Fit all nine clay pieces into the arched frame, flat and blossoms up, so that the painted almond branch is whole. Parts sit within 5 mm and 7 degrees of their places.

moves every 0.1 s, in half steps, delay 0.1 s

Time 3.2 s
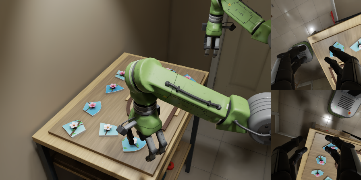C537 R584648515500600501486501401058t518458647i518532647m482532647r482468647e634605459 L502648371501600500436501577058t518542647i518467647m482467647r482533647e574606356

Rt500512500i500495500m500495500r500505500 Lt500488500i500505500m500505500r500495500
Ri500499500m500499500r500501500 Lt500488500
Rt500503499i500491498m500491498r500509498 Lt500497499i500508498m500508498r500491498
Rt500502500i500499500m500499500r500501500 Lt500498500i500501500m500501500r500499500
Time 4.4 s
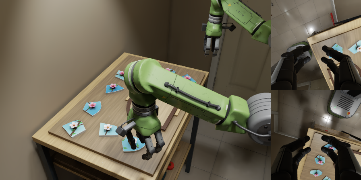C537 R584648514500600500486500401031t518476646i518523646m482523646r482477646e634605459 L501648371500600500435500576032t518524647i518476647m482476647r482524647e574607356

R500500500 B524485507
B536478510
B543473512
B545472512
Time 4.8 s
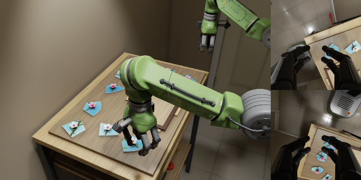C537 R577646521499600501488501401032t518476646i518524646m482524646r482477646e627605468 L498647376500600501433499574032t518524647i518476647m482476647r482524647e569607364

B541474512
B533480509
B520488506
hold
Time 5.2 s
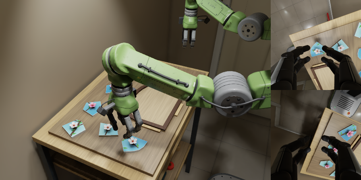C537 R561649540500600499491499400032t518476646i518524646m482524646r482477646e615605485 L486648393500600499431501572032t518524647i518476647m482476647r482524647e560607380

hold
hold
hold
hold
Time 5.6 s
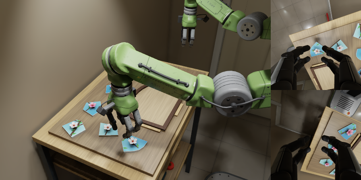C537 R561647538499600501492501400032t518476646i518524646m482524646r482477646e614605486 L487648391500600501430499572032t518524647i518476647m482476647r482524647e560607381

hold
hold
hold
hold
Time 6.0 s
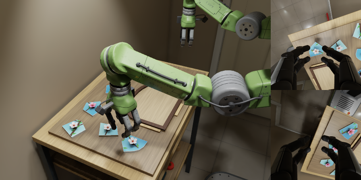C537 R560648540500600500492500400032t518476646i518524646m482524646r482477646e613605487 L486648393500600500430500572032t518524647i518476647m482476647r482524647e559607381

hold
R500500489500498500500 L502502499500488500500
R496506482500496500500 L502506504500472500500
R494512466500492500500 L504510509500450500500
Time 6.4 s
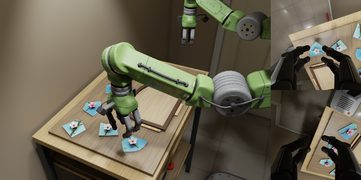C537 R560648539500600500492500400032t518476646i518524646m482524646r482477646e613605486 L486648392500600500428500570032t518524647i518476647m482476647r482524647e559607381

R493516449500488500500 L507514510500426500500e505514502
R493520433500484500500 L508520509500406500500
R491522425500482500500 L511522510500394500500
R490524422500482500500 L512522512500388500500e506524504
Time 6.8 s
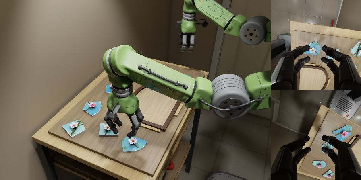C537 R558651529500600500501500400032t518476646i518524646m482524646r482477646e616608481 L487652394500600500403500525032t518524647i518476647m482476647r482524647e560611382

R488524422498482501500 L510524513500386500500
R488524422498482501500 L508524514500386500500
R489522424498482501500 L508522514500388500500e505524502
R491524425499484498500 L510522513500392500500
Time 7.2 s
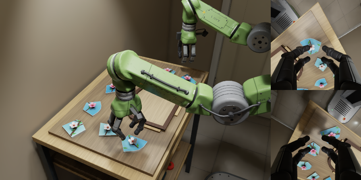C537 R555656512500600501514501401032t518476646i518524646m482524646r482477646e620612473 L489657397500600500416500446032t518524647i518476647m482476647r482524647e561617383

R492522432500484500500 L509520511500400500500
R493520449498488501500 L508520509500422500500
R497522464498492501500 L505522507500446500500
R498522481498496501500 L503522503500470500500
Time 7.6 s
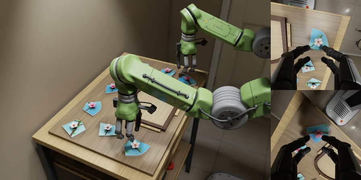C537 R553661498500600501525501403032t518476646i518524646m482524646r482477646e623615470 L490661400500600500472500404032t518524647i518476647m482476647r482524647e562622383

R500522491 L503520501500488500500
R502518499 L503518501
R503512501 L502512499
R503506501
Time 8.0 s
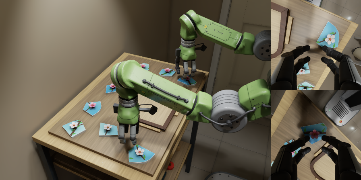C537 R553666495500600500527500404032t518476646i518524646m482524646r482477646e624617469 L491666400500600499486500401032t518524647i518476647m482476647r482524647e563625383

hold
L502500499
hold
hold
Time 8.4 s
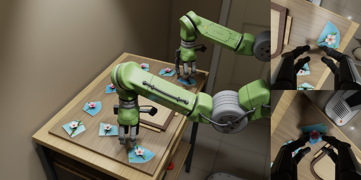C537 R553667495500600500527500404032t518476646i518524646m482524646r482477646e624618469 L491667400500600500485500401032t518524647i518476647m482476647r482524647e563625383

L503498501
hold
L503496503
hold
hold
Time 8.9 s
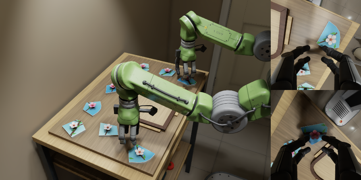C537 R553667495500600500527500404032t518476646i518524646m482524646r482477646e624618469 L491667400500600500485500401032t518524647i518476647m482476647r482524647e563625383

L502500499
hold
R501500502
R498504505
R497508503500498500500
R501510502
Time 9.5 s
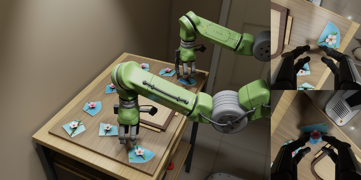C537 R552668496500600500527500404032t518476646i518524646m482524646r482477646e624618469 L491667400500600500485500401032t518524647i518476647m482476647r482524647e563625383

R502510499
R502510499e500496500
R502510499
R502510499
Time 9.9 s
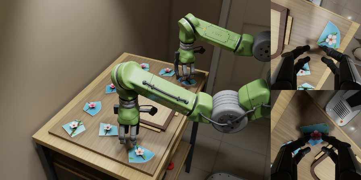C537 R552670496500600500528500404032t518476646i518524646m482524646r482477646e623618469 L491667400500600500485500401032t518524647i518476647m482476647r482524647e563625383

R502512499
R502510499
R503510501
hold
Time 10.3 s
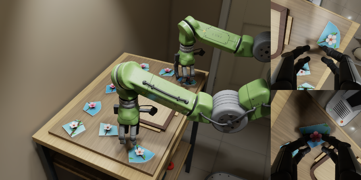C537 R552673496500600500528500404032t518476646i518524646m482524646r482477646e624619469 L491667400500600500485500401032t518524647i518476647m482476647r482524647e563625383

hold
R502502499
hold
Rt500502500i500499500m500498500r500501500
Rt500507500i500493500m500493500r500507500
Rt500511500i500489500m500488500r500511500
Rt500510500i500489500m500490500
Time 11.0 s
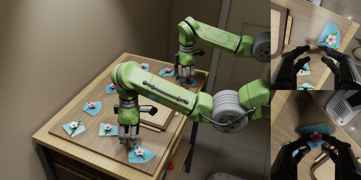C537 R552673496500600500528500404029t518478646i518523646m482522646r482478646e624619469 L491667400500600500485500401032t518524647i518476647m482476647r482524647e563625383

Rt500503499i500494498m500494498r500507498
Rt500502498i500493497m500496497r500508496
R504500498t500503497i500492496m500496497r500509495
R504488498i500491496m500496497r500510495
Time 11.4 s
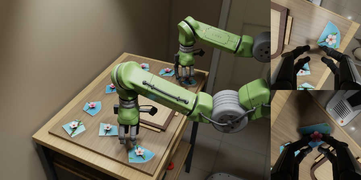C537 R552673496500600500528500404018t518485646i518518646m482512645r482482647e624619469 L491667400500600500485500401032t518524647i518476647m482476647r482524647e563625383

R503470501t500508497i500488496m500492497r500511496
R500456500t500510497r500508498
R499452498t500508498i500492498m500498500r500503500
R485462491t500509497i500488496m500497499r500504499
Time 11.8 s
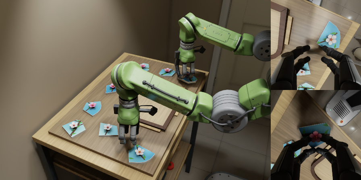C537 R552668496500600500528500404015t518485645i518516645m482506642r482493642e624617469 L491667400500600500485500401032t518524647i518476647m482476647r482524647e563625383

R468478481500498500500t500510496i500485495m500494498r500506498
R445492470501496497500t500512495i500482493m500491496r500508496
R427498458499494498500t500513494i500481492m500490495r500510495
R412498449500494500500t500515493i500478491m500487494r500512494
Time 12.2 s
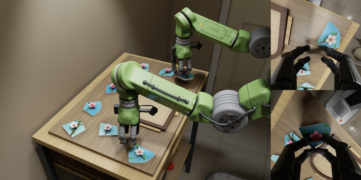C537 R545663493501600500529500404015t518486646i518516646m482506643r482494642e617615470 L491667400500600500485500401032t518524647i518476647m482476647r482524647e563625383

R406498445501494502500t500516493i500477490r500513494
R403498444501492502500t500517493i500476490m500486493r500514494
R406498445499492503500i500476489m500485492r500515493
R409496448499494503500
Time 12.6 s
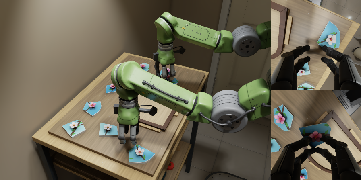C537 R525663481501600501534500406014t518486646i518516646m482505642r482494642e600612470 L491667400500600499485500401032t518524647i518476647m482476647r482524647e563625383

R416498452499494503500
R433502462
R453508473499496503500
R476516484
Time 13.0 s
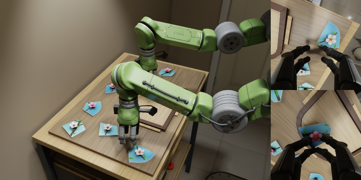C537 R507663471502600501538500407014t518486646i518516646m482505642r482494643e583607467 L490667400500600500485500401032t518524647i518476647m482476647r482524647e563625383

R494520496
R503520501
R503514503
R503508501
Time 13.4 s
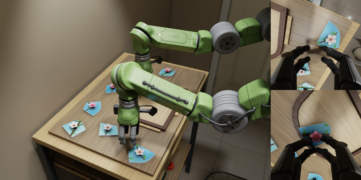C537 R504667469501600500539500408014t518486646i518516646m482505642r482494643e581607467 L491667400500600500485500401032t518524647i518476647m482476647r482524647e563625383

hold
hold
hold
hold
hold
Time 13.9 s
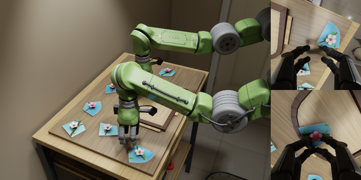C537 R504668469500600500539500408014t518486646i518516646m482505642r482494643e581608467 L491667400500600500485500401032t518524647i518476647m482476647r482524647e563625383

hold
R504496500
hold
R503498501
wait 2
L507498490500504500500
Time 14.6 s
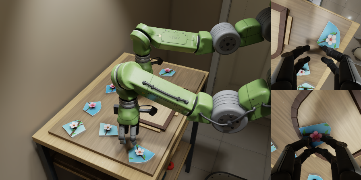C537 R504668469500600500539500408014t518486646i518516646m482505642r482494643e581608467 L491667400500600500485500401032t518524647i518476647m482476647r482524647e563625383

L511498480500508500500
L517500464501512502500
L520502452501516502500
L519500459500514500500
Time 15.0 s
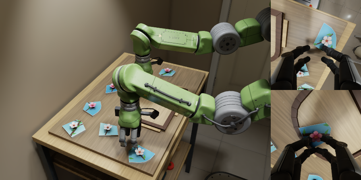C537 R504668470500600500539500408014t518486646i518516646m482505642r482494643e581608467 L492667396500600500480500402032t518524647i518476647m482476647r482524647e566625382

L514500472500510500500
L508500488
hold
L503498501
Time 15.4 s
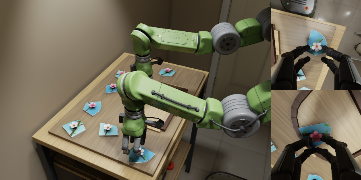C537 R504668469500600500539500408014t518486646i518516646m482505642r482494643e581608467 L495668389500600501472501404032t518524647i518476647m482476647r482524647e569625379

hold
hold
R503498501 L502502499
R501500502503502501500 L502506499499500498500
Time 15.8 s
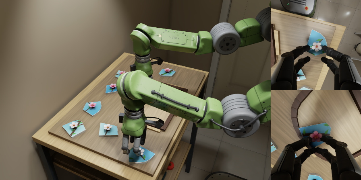C537 R504668469500600500539500408014t518486646i518516646m482505642r482494643e581608467 L495668389500600500473500404032t518524647i518476647m482476647r482524647e569625379

R501502502 L503508501
R503504501 L503508501
R503504501 L501508502
R503504501 L503510501
